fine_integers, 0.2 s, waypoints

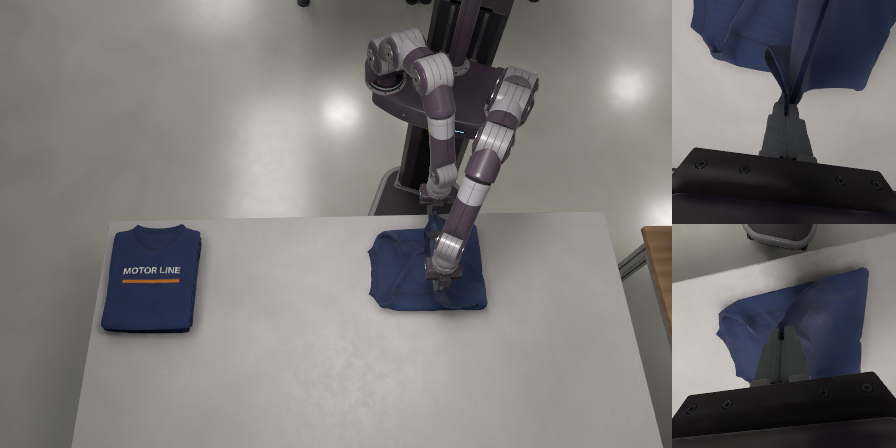R 370 66 195, 0 0 -100, -35 94 0, 4. L 597 148 198, 10 5 -99, -35 94 1, 3. Base. Camera 1200 67 1732, -40 -15 -90, -34 94 -1
36970,6594,19516,5543,-30884,-48,435,59700,14827,19839,-5375,29845,428,334,0,0,0

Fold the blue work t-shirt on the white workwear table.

37005,6732,19501,5541,-30878,11,0,59740,14975,19798,-5377,29848,379,0,88,-168,-1
